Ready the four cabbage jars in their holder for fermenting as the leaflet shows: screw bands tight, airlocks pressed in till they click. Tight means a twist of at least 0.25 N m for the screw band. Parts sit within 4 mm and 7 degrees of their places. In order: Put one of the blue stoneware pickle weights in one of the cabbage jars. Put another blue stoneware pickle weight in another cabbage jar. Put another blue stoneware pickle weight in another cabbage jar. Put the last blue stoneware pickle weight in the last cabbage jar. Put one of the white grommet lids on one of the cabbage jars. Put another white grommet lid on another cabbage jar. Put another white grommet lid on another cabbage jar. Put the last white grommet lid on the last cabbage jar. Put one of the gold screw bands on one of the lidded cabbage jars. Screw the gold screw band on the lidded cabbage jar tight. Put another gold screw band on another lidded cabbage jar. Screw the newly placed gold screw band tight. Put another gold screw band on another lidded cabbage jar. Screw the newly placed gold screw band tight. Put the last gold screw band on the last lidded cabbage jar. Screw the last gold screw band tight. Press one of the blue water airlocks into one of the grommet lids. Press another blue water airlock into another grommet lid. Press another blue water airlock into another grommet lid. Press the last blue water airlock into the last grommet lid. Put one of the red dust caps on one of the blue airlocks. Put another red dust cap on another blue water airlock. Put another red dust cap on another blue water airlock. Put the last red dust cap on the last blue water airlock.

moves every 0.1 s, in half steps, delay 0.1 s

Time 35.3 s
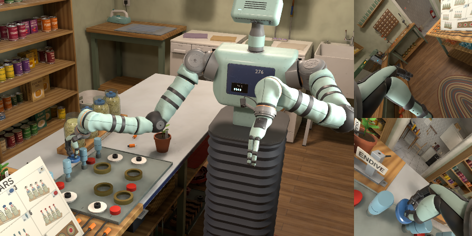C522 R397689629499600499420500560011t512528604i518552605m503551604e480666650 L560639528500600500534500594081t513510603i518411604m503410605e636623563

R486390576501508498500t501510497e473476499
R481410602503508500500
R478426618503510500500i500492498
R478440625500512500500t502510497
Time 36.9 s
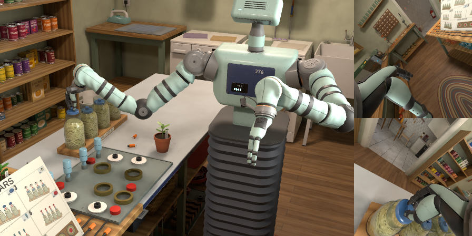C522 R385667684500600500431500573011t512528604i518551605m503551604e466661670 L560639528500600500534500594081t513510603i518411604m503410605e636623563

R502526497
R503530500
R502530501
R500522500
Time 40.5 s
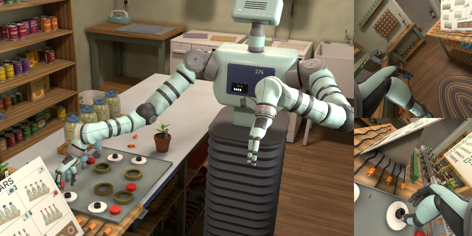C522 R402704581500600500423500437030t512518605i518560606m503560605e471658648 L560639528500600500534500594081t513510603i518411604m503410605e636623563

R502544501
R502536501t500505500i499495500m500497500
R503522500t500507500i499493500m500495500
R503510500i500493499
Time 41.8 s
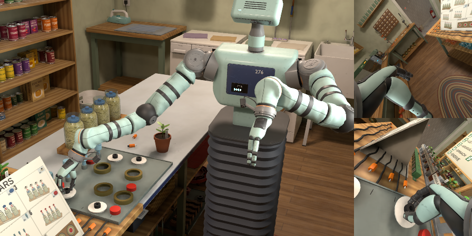C522 R402702583500600500422499437017t512524604i518554606m503555605e471660651 L560639528500600500534500594081t513510603i518411604m503410605e636623563

R491396572500504500500
R488408590500504500500
R486422601501506498500
R487432610501506498500
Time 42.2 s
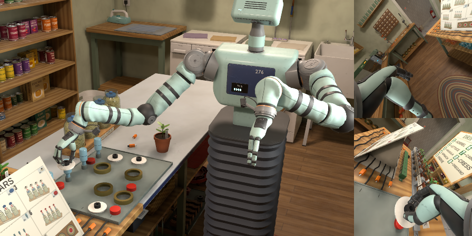C522 R399680600499600499420498439017t512524604i518554606m503555605e469662661 L560639528500600500534500594081t513510603i518411604m503410605e636623563

R485440616501506498500
R484448620501506498500
R483456624501508498500
R482464626503508500500
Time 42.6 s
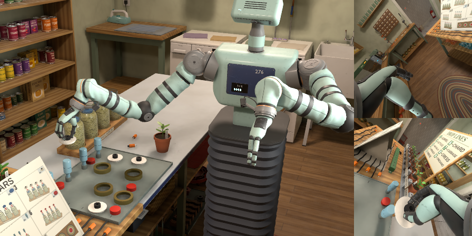C522 R395668625499600498418498443017t512524604i518554606m503555605e467663673 L560639528500600500534500594081t513510603i518411604m503410605e636623563

R484470627503506500500
R484476627501506498500
R482482629501508498500
R482490629503508500500
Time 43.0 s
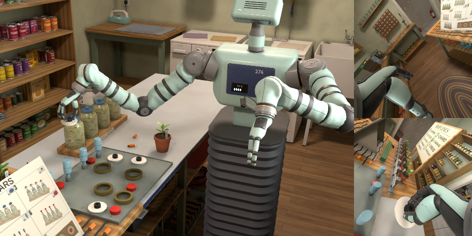C522 R391662653500600499415499448017t512524604i518554606m503555605e465661686 L560639528500600500534500594081t513510603i518411604m503410605e636624563

R484502627502508501500
R485512618500506500500
R490530587501504498500
R494540549503504500500
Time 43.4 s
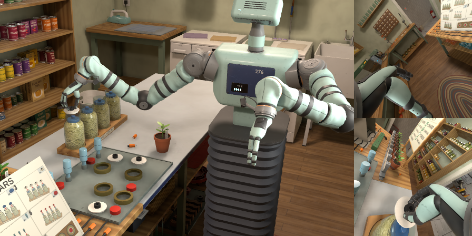C522 R386663680500600498412499452017t512524604i518554606m503555605e467660698 L560639528500600500534500594081t513510603i518411604m503410605e637624563

R498528522
R502510504t502508498
Rt502507498i500494498
hold
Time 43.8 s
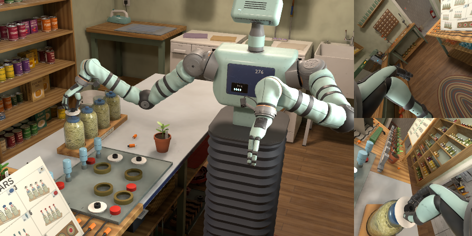C522 R386668684500600499412500453017t512524604i518554606m503555605e468661699 L560639528500600500534500594081t513510603i518411604m503410605e636624563

hold
Rm500499500
hold
R500500497
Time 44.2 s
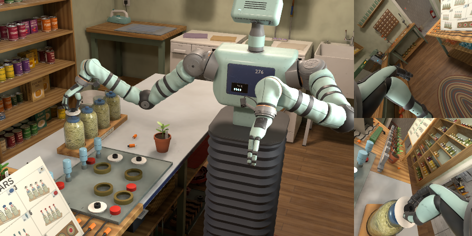C522 R386668684500600500412500453018t513524604i518554605m503555605e468661699 L560639528500600500534500594081t513510603i518411604m503410605e636623563

hold
hold
hold
R504502498
R504504498
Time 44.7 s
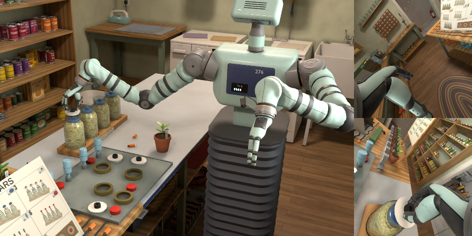C522 R386668684500600500412500453018t513524604i518554605m503555605e468661699 L560639528500600500534500594081t513510603i518411604m503410605e636623563

R504506498
R501508498
R501510498
R503512500
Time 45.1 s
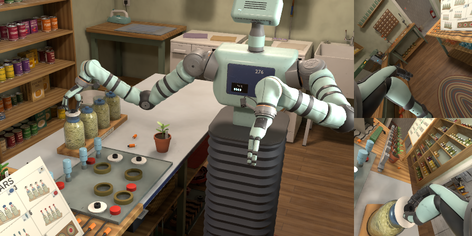C522 R386670684500600500412500453018t513524604i518554605m503555605e468662699 L560639528500600500534500594081t513510603i518411604m503410605e636623563

R503510500t500504499i500497499
R501506498t500499500i500499500m500499500
R501504498i500501500m500501500
Rt500498500i500502500m500502500e501502493
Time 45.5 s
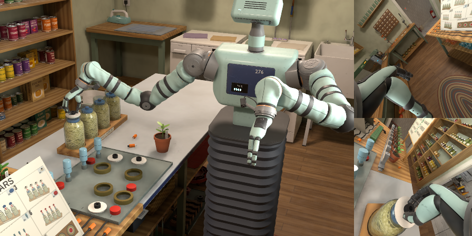C522 R386671684500600500412500453019t512522604i518555605m503555605e469662699 L560639528500600500534500594081t513510603i518411604m503410605e636623563

Rt500498500i500503500m500503500
Rt500497500i500503500m500504500
Ri500503500
Rt501497500
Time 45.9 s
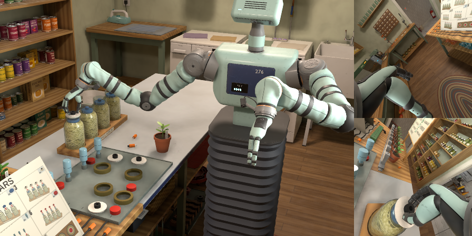C522 R386671684500600500412500453025t512521604i518557605m503559605e469662698 L560639528500600500534500594081t513510603i518411604m503410605e636623563

R507490485500496500500i500502500
R516472464500492500500
R528472433500486500500t500499500i500502500m500501500
R539490399500478500500
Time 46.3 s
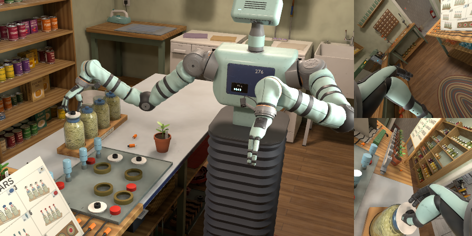C522 R389667676500600500415500448028t513519604i518560605m503559605e468663696 L560639528500600500534500594081t513510603i518411604m503410605e636623563

R547506379500472500500
R550518372500470500500e515524448
R550526372498470499500e517524442
R549530373498470499500e518520445
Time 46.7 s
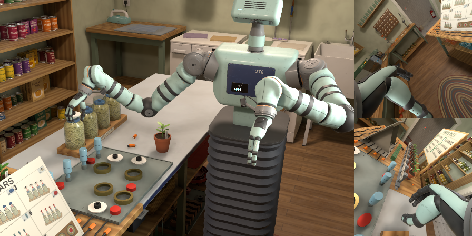C522 R400670649499600500428500431029t513518604i518561605m503560605e472667685 L560639528500600500534500594081t513510603i518411604m503410605e636623563

R549532373498472499500e517516447
R549534373498472499500e517514447
R548536375498470499500e516510444
R548538375499470502500
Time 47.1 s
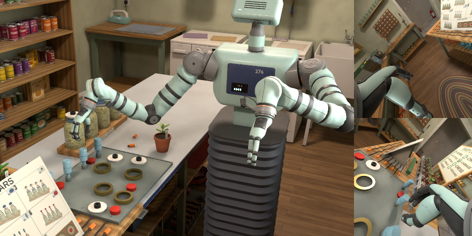C522 R410677622500600500444500417029t513518604i518561605m503560605e475670673 L560639528500600500534500594081t513510603i518411604m503410605e636623563

R549540376499472502500
R551544377498472499500
R548546378498472499500
R548546378499472502500
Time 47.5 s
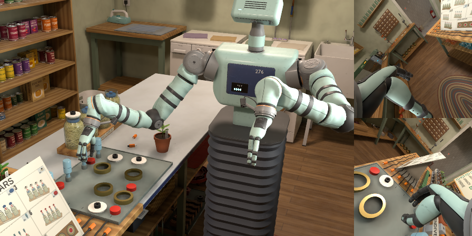C522 R421686595500600500463500407029t513518604i518561605m503560605e478670661 L560639528500600500534500594081t513510603i518411604m503410605e636623563

R549550380499472502500
R546554384497474500500
R540556401497478500500
R529556431499484502500
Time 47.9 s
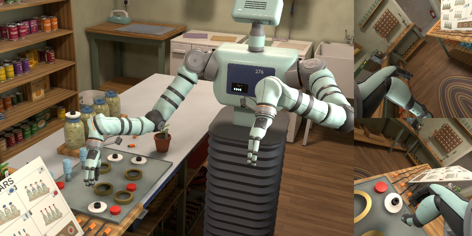C522 R430697571500600500482500402029t513518604i518561605m503560605e480665648 L560639528500600500534500594081t513510603i518411604m503410605e636623563

R517542462499492502500
R507520488
hold
R502504501500498500500
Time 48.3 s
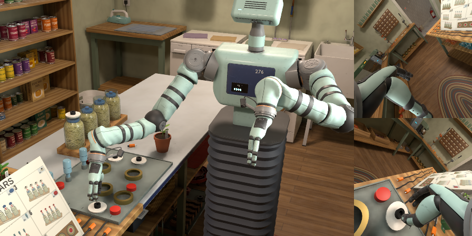C522 R432702566500600500485500401029t513518604i518561605m503560605e480664645 L560639528500600500534500594081t513510603i518411604m503410605e636623563

hold
hold
R500522500
R502540501500502500500
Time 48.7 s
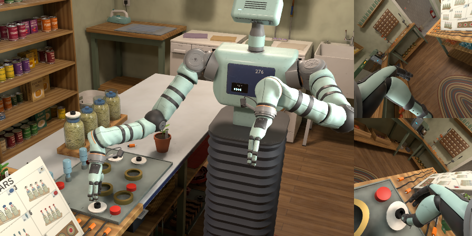C522 R432704566500600500486500401029t513518604i518561605m503560605e480664645 L560639528500600500534500594081t513510603i518411604m503410605e636623563

R502542501
R502536501t500502500i499497500m500498500
R503524500t500505500i499495500m500495500
R503512500
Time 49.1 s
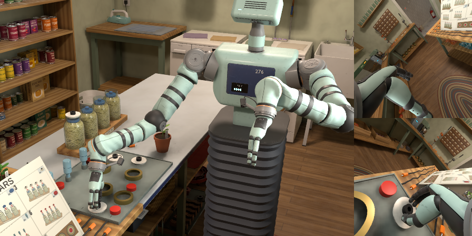C522 R432712566500600500485500401026t513520604i518559605m503559605e480664644 L560639528500600500534500594081t513510603i518411604m503410605e636623563

Rt500504500i500495500m500495500
Rt500499500i500495500m500495500
Rt500502500i500498500m500500499
Rt500507498i500497498m500500499
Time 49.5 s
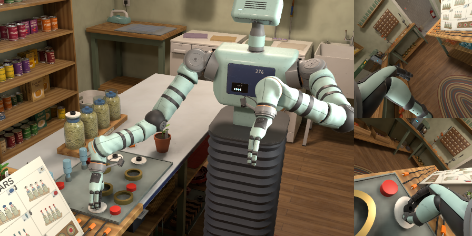C522 R432712566500600500485500401020t513521604i517554606m503553605e480664644 L560639528500600500534500594081t513510603i518411604m503410605e636623563

R500498503t501511497i500496498m500499499
R497476520i500495498
R491450541500498500500t501509498i500493499m500497500e502518527
R483438576
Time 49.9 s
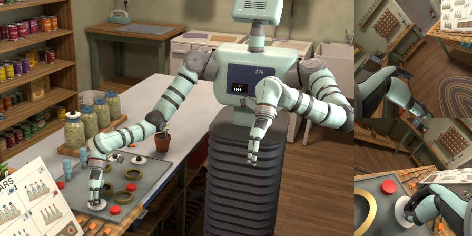C522 R431706570500600500486500401017t513525604i518555605m503554605e481666648 L560639528500600500534500594081t513510603i518411604m503410605e636623563

R477438604500496500500m500497499
R473442619t501509498i499492498m500496499
R472444623501496498500
R472446623501494498500
